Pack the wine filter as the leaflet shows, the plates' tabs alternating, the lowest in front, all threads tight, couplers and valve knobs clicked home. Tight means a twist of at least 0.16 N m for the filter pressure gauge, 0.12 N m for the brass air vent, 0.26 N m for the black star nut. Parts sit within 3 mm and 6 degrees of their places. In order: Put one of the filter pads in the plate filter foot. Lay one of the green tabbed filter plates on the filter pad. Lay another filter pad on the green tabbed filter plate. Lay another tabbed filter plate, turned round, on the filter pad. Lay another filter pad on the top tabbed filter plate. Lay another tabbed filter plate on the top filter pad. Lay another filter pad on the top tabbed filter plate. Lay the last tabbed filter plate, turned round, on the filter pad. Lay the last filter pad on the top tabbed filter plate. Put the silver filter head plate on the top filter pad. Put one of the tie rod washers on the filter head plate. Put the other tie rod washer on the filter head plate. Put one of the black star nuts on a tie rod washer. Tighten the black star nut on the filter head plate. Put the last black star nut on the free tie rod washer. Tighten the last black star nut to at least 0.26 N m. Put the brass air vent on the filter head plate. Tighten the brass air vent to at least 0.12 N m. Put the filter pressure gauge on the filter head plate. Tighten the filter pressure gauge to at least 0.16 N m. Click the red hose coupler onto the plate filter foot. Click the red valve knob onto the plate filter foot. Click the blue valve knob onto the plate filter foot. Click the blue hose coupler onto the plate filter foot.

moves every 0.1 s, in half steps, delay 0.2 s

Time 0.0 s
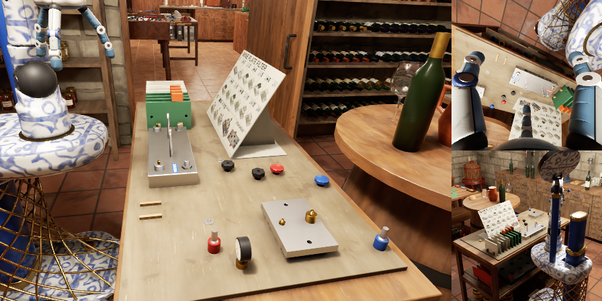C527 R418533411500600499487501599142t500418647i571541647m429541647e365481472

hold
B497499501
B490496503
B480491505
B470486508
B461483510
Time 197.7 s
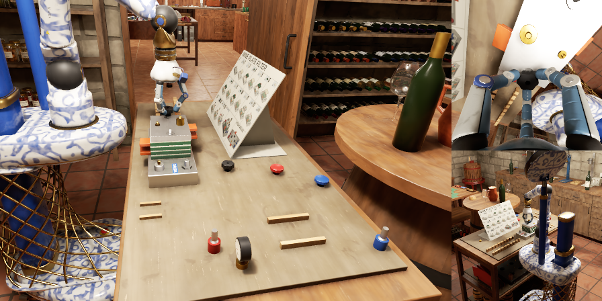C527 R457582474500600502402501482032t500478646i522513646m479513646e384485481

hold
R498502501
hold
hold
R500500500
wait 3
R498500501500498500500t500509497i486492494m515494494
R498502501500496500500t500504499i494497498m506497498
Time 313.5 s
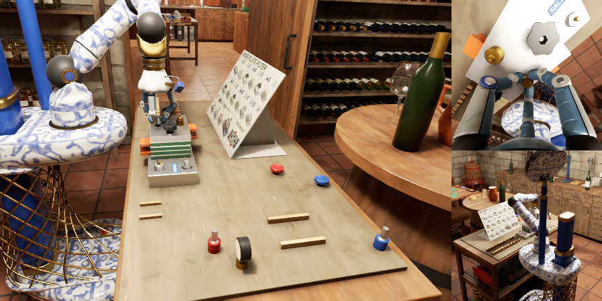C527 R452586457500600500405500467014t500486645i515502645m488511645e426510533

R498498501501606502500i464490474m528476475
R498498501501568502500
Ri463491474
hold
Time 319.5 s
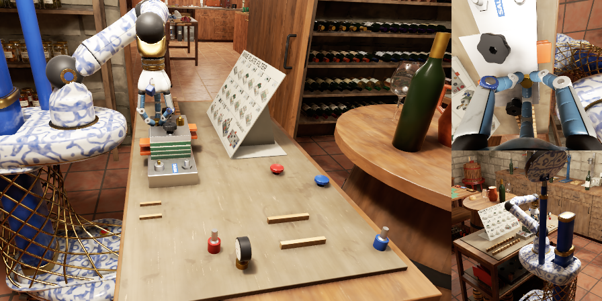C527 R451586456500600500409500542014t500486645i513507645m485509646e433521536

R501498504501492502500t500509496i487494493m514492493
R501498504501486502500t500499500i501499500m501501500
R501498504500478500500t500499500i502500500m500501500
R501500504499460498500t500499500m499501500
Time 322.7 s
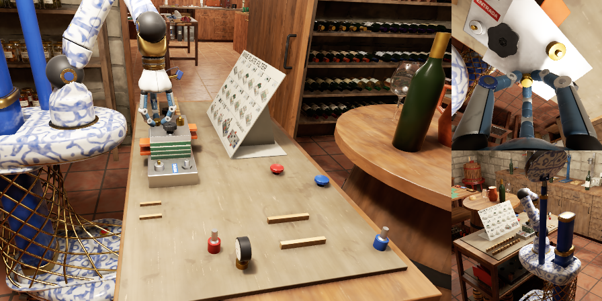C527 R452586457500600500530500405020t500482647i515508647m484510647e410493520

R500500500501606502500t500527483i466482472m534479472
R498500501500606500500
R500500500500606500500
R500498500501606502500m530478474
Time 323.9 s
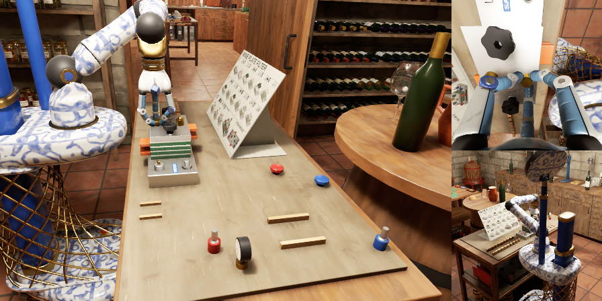C527 R451586457500600500407500536015t500485645i514506646m489511645e432519536

Rt500524486i469485477m526477477
Rt500516491i478490486m519485486
R503498500500498500500t500506497i492496496m507494496
R503498500500496500500t500499500i500499500m500501500
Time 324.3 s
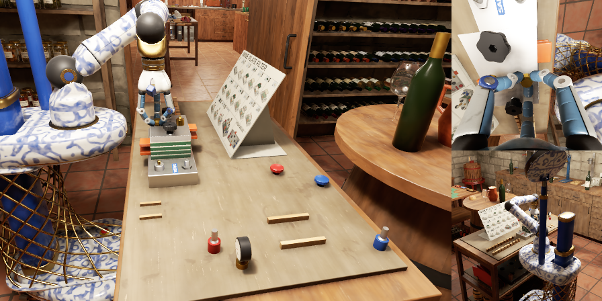C527 R451586457500600500408500540015t500485645i514507646m488510646e433521536

R501500502500490500500t500499500i501500500m499500500
R500500500500480500500t500498500m499500500
R500500500500462500500t500498499i501500499m499500499
R500500500500440500500t500494500i504503500m495503500e485476493
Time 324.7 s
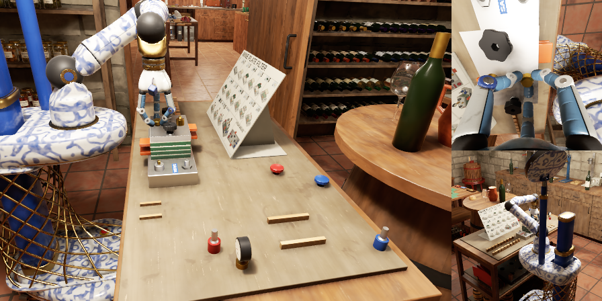C527 R452586457500600500407500536020t500483646i517508646m486512646e433521536

R500500500499412498500t500494501i506504500m492503500
R500500500499392498500t500495501i505504500m493501500
R498498501499382498500t500497501m496500500e461448481
R500498500500380500500i501501500
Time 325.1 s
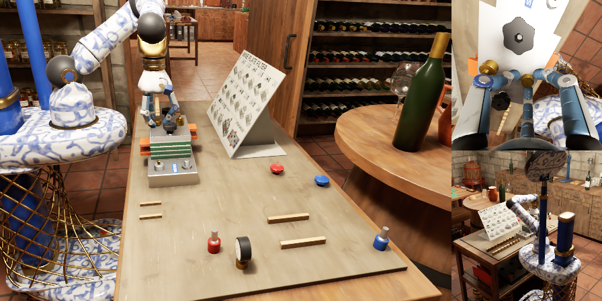C527 R452586457500600500401500486030t500477646i521511646m481514646e429515535

R500498500500380500500m499499501
R500498500499380498500t500499500
R500500500500378497500
R500500500499380498500
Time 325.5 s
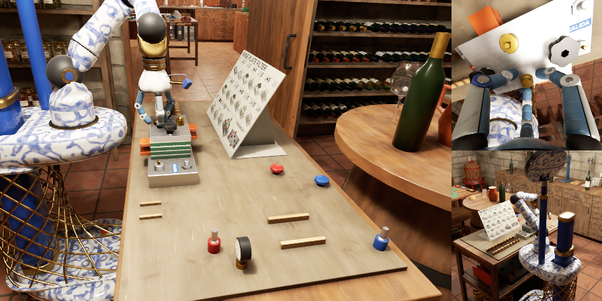C527 R452586457500600500447500415034t500475646i523512646m478513646e421504530

R499498498499380498500
R498498501499388498500
R500498500500428500500
R500500500500472500500
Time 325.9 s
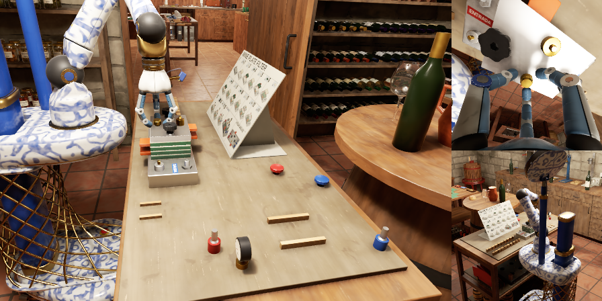C527 R451586457500600500531500405035t500475646i522512646m478512647e411494521

R501500502
hold
Rt500502500i498500500m503499499
R500500500500502500500t500505500i496498500m505497499
R500500500500504500500m505497500
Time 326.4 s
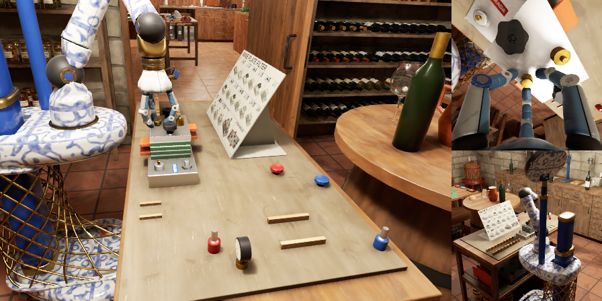C527 R452586457500600500551500414035t500475646i522512646m478512647e408492518

R500500500500506500500t500505500i497498500m504498500
R500500500500506500500t500505500i496498500m504498500
R500498500500508500500m504498500
R500498500500514500500t500505500i496498500m502499500
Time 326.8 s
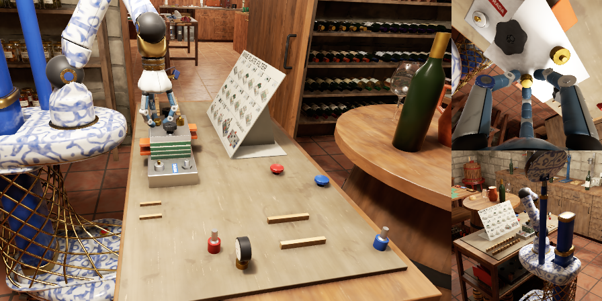C527 R452586457500600500548500412025t500480646i519511646m482510647e408492518

R500500500500528500500t500502500i496498500m499500500
R500500500501544502500t500499500
R500500500501570502500t500506497i494497497m508495496
R502500499500594500500t500517491i481489488m522487487
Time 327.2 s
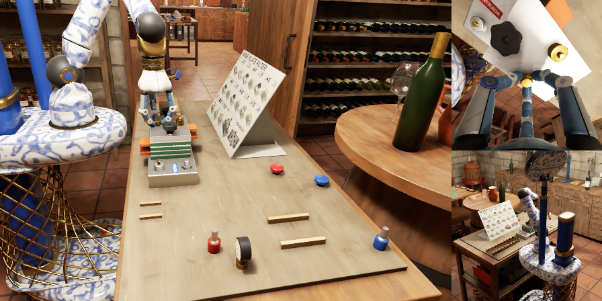C527 R452586457500600500538500407020t500483647i516509647m484510647e409493520

R500502500500606500500t500527484i470483477m532481476
R500500500501606502500t500529481i467482473m534480472
R502500499501606502500t500528482m533480473
R500500497501606502500i467484474
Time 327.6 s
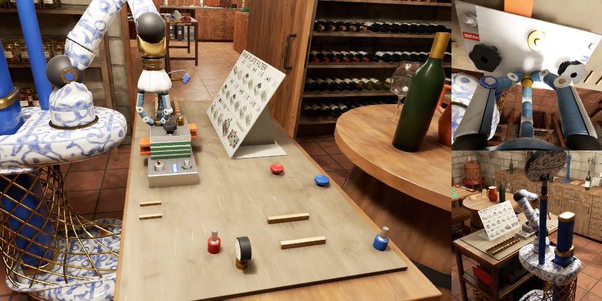C527 R451586457500600500478500403016t500485646i514507646m486509646e416499526

R499498498501608502500t500526483i466488474m530476473
R499498498500608500500i465490475m528473474
R499500498498606501500i464492475m526472474
R499500498501606502500e537552517
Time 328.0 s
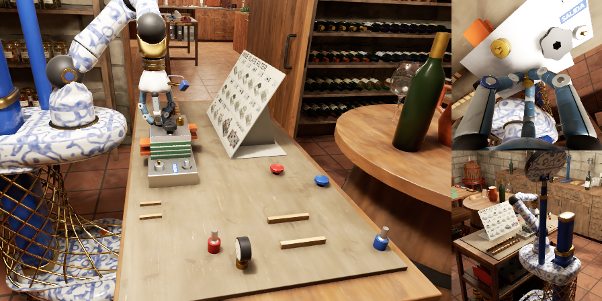C527 R452586457500600501416500446014t500486645i516502645m490513645e424508532

R499498498501606502500i463493474m526472474
R500498500501600502500
R498500501501564502500i463493474m526471473
R498500501500526500500t501521488i468497481m520472480
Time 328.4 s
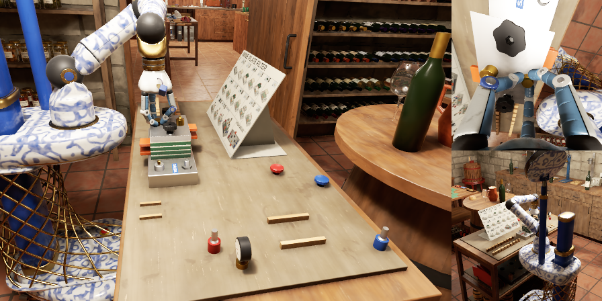C527 R452586457500600500402500520014t500486645i515503645m489512645e432519536

Rt501521488i468498481
Rt501523486i465497477m523470476
Rt501519489i470494481m523477480
R498498501501498502500t500507497i490498496m508492496
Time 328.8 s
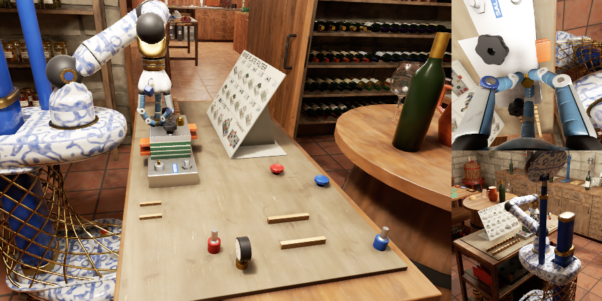C527 R452586457500600500412500547014t500486645i515503645m489512646e434522536

R500498500500494500500t500499500i501500500m500501500
R500500500500488500500t500499500i501501500m499501500
R498500501500482500500t500498500i501501500m498500500
R500500500500462500500t500498499i501501499m498500499e493490498
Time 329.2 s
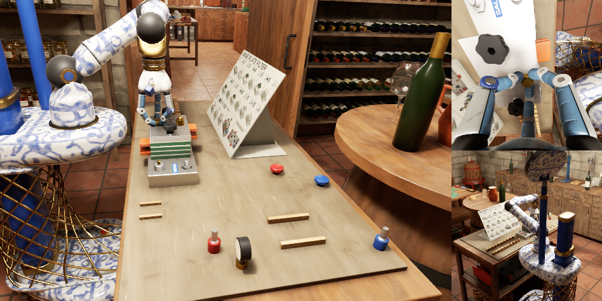C527 R452586457500600500411500545017t500485646i517503646m489513646e434522536

R500500500500442500500t500495500i504504500m494502500
R500500500500418500500t500492500i505508500m492501500
R500500500499402498500t500493501i504508501m493500501
R500498500499394498500i502506501m495499501
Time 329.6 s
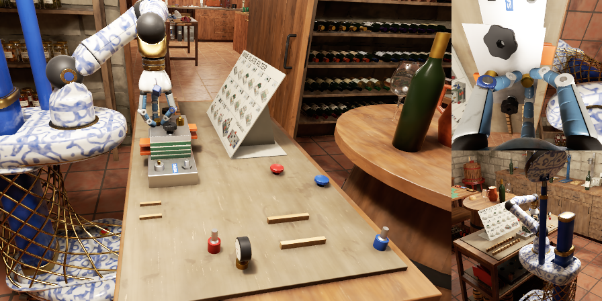C527 R452586457500600500402500520022t500482645i519504645m486514646e432519535

R498498501499394498500e465454483
R500498500499394498500m498499500
R500500500499394498500
R500500500500394500500
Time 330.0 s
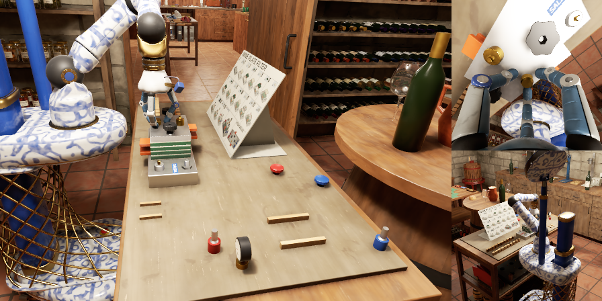C527 R452586457500600500414500449034t500475646i522512646m479513647e425509532

R500498500500394500500
R500498500499394498500
R500500500499392498500
R500500500499392498500
